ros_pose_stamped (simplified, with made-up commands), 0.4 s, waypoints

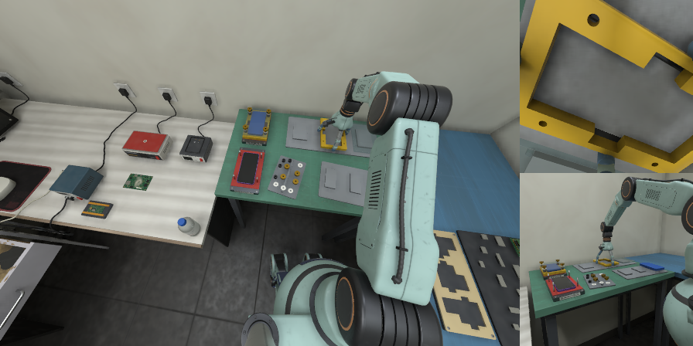R 608 -154 846, 0 0 -100, 99 -17 0, 134, tips 0 -75 148, 66 37 148, -65 37 147. Base. Camera 39 210 1503, 49 0 -87, -1 -100 0
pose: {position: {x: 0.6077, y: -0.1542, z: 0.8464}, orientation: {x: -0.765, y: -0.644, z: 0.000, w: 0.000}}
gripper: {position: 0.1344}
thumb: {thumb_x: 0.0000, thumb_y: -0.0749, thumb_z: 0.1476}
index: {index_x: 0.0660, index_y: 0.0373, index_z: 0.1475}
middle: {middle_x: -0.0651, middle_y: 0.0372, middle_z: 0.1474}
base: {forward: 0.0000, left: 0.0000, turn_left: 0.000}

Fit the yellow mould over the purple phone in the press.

pose: {position: {x: 0.6047, y: -0.1493, z: 0.8594}, orientation: {x: -0.763, y: -0.647, z: 0.000, w: -0.001}}
gripper: {position: 0.1194}
thumb: {thumb_x: 0.0000, thumb_y: -0.0617, thumb_z: 0.1498}
index: {index_x: 0.0476, index_y: 0.0271, index_z: 0.1515}
middle: {middle_x: -0.0460, middle_y: 0.0264, middle_z: 0.1508}
base: {forward: -0.0002, left: -0.0003, turn_left: 0.000}
